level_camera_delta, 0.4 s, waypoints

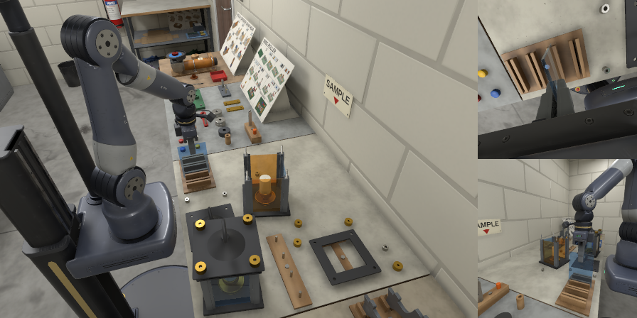R -202 663 882, 0 100 1, 25 1 -97, 4. Base. Camera 1652, -3 63 78, 100 5 0

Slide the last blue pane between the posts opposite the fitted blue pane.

R511427491499531500496 B500500500
